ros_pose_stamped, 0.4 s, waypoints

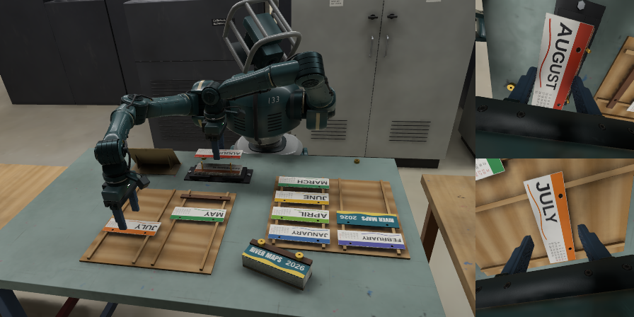R 603 -295 55, 1 0 -100, 100 0 1, 70. L 277 -111 86, 0 0 -100, 100 1 0, 55. Base. Camera 1318 209 696, -84 -21 -51, -20 98 -7
right_pose: {position: {x: 0.6026, y: -0.2948, z: 0.0545}, orientation: {x: 0.707, y: 0.707, z: 0.004, w: 0.000}}
right_gripper: {position: 0.0701}
left_pose: {position: {x: 0.2772, y: -0.1105, z: 0.0858}, orientation: {x: 0.704, y: 0.710, z: 0.000, w: 0.003}}
left_gripper: {position: 0.0551}
base: {forward: 0.0000, left: 0.0000, turn_left: 0.000}

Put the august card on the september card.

left_pose: {position: {x: 0.2769, y: -0.1147, z: 0.0848}, orientation: {x: 0.704, y: 0.710, z: -0.001, w: 0.004}}
left_gripper: {position: 0.0491}
